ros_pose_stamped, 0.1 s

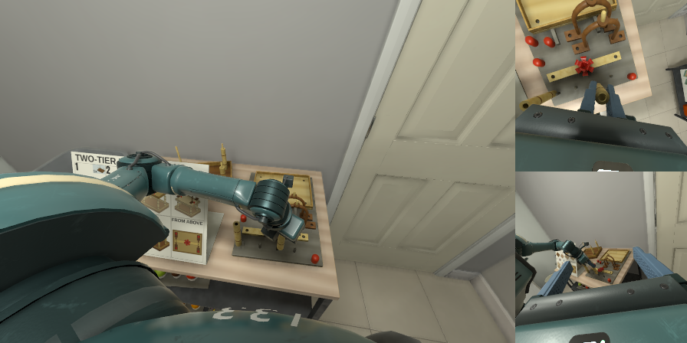R 343 -233 1200, 45 89 -7, 88 -45 -12, 110. L 383 158 951, 37 -2 -93, -6 -100 0, 18. Base. Head 34 40. Camera 99 48 1411, 63 43 -65, 56 -83 0
right_pose: {position: {x: 0.3432, y: -0.2334, z: 1.2004}, orientation: {x: -0.643, y: -0.348, z: -0.558, w: 0.392}}
right_gripper: {position: 0.1100}
left_pose: {position: {x: 0.3826, y: 0.1576, z: 0.9508}, orientation: {x: 0.982, y: -0.029, z: 0.189, w: 0.004}}
left_gripper: {position: 0.0181}
base: {forward: 0.0000, left: 0.0000, turn_left: 0.000}
head: {pan: 0.598, tilt: 0.704}

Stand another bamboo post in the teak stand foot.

right_pose: {position: {x: 0.3432, y: -0.2334, z: 1.2007}, orientation: {x: -0.643, y: -0.348, z: -0.558, w: 0.392}}
left_pose: {position: {x: 0.3865, y: 0.1817, z: 0.9868}, orientation: {x: 0.982, y: 0.001, z: 0.189, w: -0.001}}
left_gripper: {position: 0.0000}
base: {forward: 0.0000, left: -0.0001, turn_left: 0.000}
head: {pan: 0.595, tilt: 0.703}
